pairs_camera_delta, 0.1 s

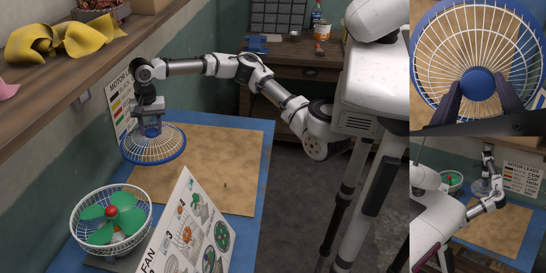R -183 -19 1089, 4 81 59, -99 9 -7, 46. Base. Camera 850, -3 -80 -59

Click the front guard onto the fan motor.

position x=-15 y=+18 z=-52 rotation rx=-0.1 ry=-0.1 rz=+0.1 grip=-10
